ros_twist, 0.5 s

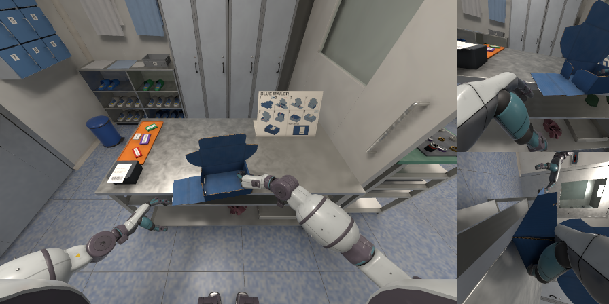R 590 -102 829, 80 7 -60, -8 100 1, 4, tips 21 49 152, 29 71 154, 6 74 154. L 396 309 777, 19 -67 -72, -98 -17 -10, 100, tips 21 2 153, 30 -118 154, 6 -118 155. Base. Head 0 48. Camera 127 1 1532, 67 0 -74, 0 -100 0

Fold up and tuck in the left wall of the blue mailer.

right_twist: {linear: {x: 0.000, y: 0.000, z: 0.000}, angular: {x: 0.00, y: 0.00, z: 0.00}}
right_gripper: {position: 0.000}
right_thumb: {thumb_x: 0.000, thumb_y: 0.000, thumb_z: 0.000}
right_index: {index_x: 0.000, index_y: 0.000, index_z: 0.000}
right_middle: {middle_x: 0.000, middle_y: 0.000, middle_z: 0.000}
left_twist: {linear: {x: 0.021, y: -0.080, z: 0.055}, angular: {x: 0.06, y: -0.01, z: 0.01}}
left_gripper: {position: 0.100}
left_thumb: {thumb_x: 0.000, thumb_y: 0.000, thumb_z: 0.000}
left_index: {index_x: 0.000, index_y: 0.000, index_z: 0.000}
left_middle: {middle_x: 0.000, middle_y: 0.000, middle_z: 0.000}
cmd_vel: {linear: {x: 0.000, y: 0.000}, angular: {z: 0.000}}
head: {pan: 0.00, tilt: 0.00}
